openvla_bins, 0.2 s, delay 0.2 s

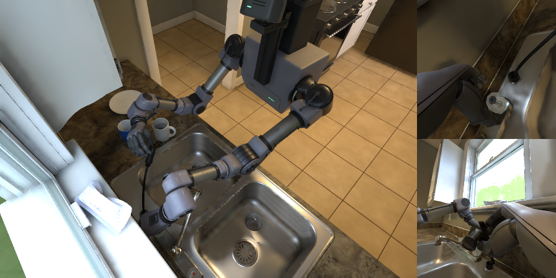R -229 48 932, 51 86 -5, -25 9 -96, 26, tips 16 27 124, 22 68 126, 5 67 125, -12 61 121, -31 62 110. L -188 314 848, -1 62 78, 98 -14 13, 74, tips 16 -3 125, 25 -94 126, 5 -90 126, -15 -90 122, -37 -89 109. Base. Camera 950, 1 -62 -78

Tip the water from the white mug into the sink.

127 148 110 134 156 125 29 128 128 128 128 128 128 128 128 128 128 128 128 128 128 128 136 127 120 128 117 114 213 128 128 128 128 130 128 128 128 128 128 128 128 128 128 128 128 128 128
